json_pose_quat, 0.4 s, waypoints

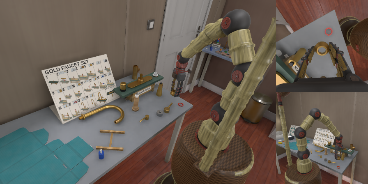R 438 -185 107, -1 -1 -100, -93 36 0, 55. Base. Camera -116 774 818, 57 -59 -57, -67 -74 9
{"arm": {"position": [0.438, -0.185, 0.107], "rotation": [0.006, 0.564, -0.826, 0.002], "gripper": 0.055}, "base": [0.000, 0.000, 0.000]}

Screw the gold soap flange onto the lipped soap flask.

{"arm": {"position": [0.572, -0.217, 0.170], "rotation": [0.002, 0.641, -0.767, 0.003], "gripper": 0.046}}
